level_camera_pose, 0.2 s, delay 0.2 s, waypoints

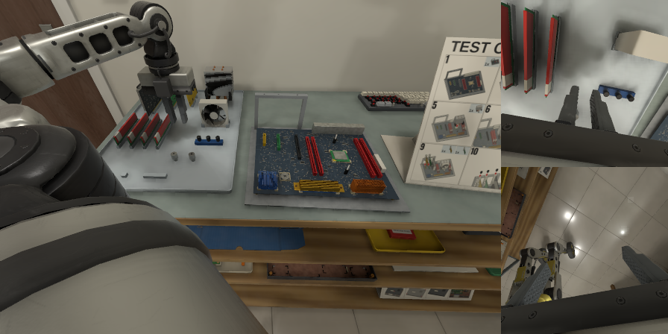R 515 97 -196, 0 100 0, 69 0 -72, 110. L -189 291 479, 1 100 0, 100 -1 -4, 19. Base. Head 46 45. Camera 369, 0 70 71, 100 0 0
R629524201500600500569500428110 L453573370501600500600499496019 B500500500 E500500

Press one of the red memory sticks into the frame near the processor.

L437572377500600500600500497019 E499500
